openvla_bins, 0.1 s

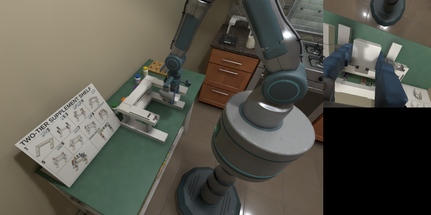R 52 -35 913, -3 68 73, -40 66 -64, 57. Base. Camera 844, 4 -69 -72

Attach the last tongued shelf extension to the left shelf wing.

120 140 115 128 129 128 135 128 128 128
